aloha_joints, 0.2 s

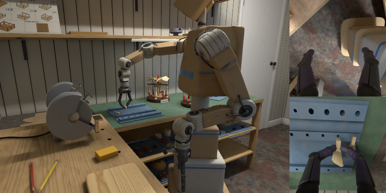R joints 89 22 -117 63 -63 11 104, 472 -279 862, 0 1 -100, 86 51 0, 6, tips 0 -10 145, 0 12 145. L joints -34 -8 0 115 32 -78 54, 130 291 704, 0 0 -100, 0 -100 0, 126, tips 0 75 146, 0 -74 147. Torso joints 557. Base. Camera 233 1052 1263, 7 -97 -24, -100 -7 -1
[-0.591, -0.133, 0.002, 2.001, 0.560, -1.365, 0.942, 1.00, 0.000, 0.075, 0.146, 0.000, -0.074, 0.147, 1.548, 0.377, -2.051, 1.099, -1.106, 0.191, 1.809, 0.05, 0.000, -0.010, 0.145, 0.000, 0.012, 0.145, 0.557, 0.000, 0.000, 0.000]

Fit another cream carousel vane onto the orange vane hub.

[-0.591, -0.133, 0.003, 2.001, 0.560, -1.364, 0.942, 1.00, 0.000, 0.075, 0.146, 0.000, -0.074, 0.147, 1.646, 0.419, -2.087, 1.215, -1.120, 0.225, 1.779, 0.00, 0.000, 0.009, 0.134, 0.000, -0.016, 0.130, 0.557, 0.000, 0.000, 0.000]
